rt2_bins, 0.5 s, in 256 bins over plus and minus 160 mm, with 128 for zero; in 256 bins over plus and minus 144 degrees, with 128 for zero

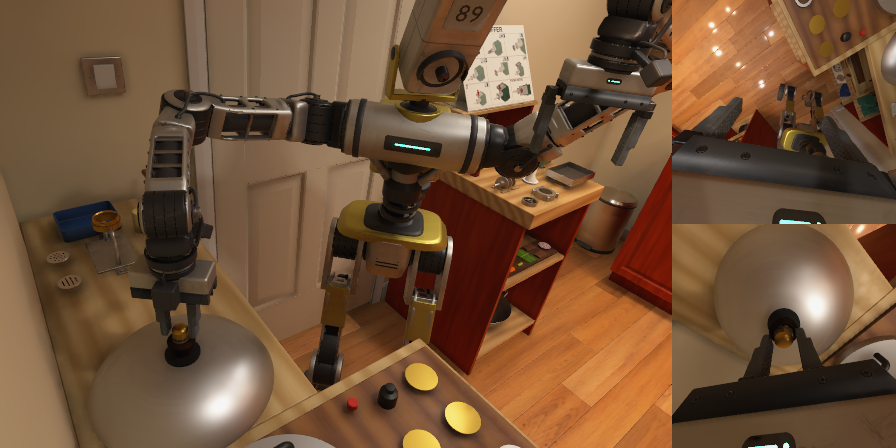R 537 -325 122, 0 0 -100, -12 99 0, 33. L 335 226 431, 0 0 -100, 0 -100 0, 110. Base. Camera 1012 -55 656, -84 -8 -53, -16 98 10

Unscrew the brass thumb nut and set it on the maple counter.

0 128 128 127 128 128 71 179 128 128 128 128 128 128 0 128 128 128
